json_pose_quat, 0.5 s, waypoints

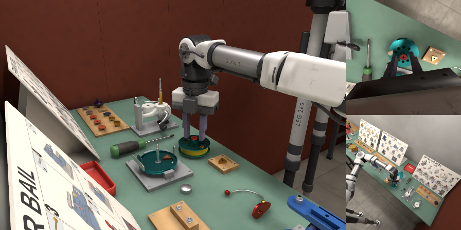R 551 -289 52, 1 0 -100, -31 95 0, 32. Base. Camera 1056 113 377, -67 -64 -38, -68 73 -2
{"arm": {"position": [0.551, -0.289, 0.052], "rotation": [0.002, -0.157, 0.988, -0.002], "gripper": 0.032}, "base": [0.000, 0.000, 0.000]}

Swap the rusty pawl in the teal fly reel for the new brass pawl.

{"arm": {"position": [0.617, -0.290, 0.095], "rotation": [0.002, 0.002, 1.000, -0.003], "gripper": 0.022}}
